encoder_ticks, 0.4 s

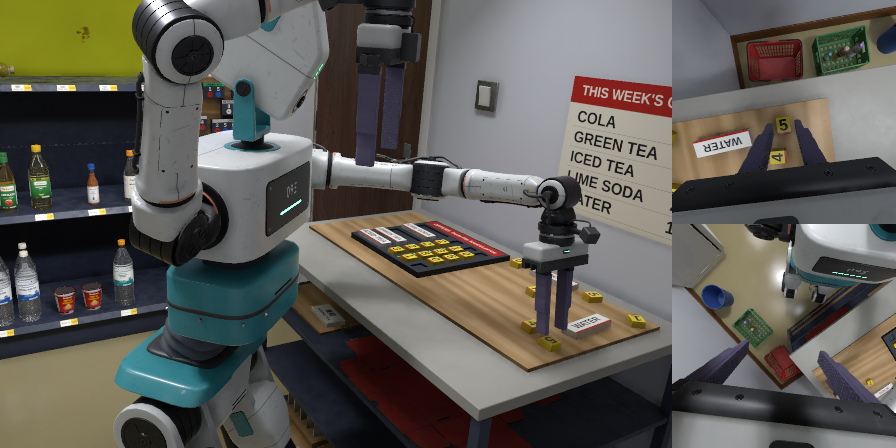R joints 164 22 -124 78 153 -110 46, 340 -153 424, 0 0 -100, 0 100 0, 128. L joints 87 19 -76 52 -98 90 -11, 638 155 57, 10 -10 -99, -69 -73 0, 40. Torso joints 341. Base. Camera 536 -972 584, -28 91 -31, 95 31 5
3917,2303,642,2934,3787,798,2566,128,3035,2266,1183,2645,928,3073,1923,40,341,0,0,2048

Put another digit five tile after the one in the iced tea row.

3916,2304,642,2933,3787,798,2566,128,3029,2271,1182,2652,924,3063,1924,40,341,0,0,2048
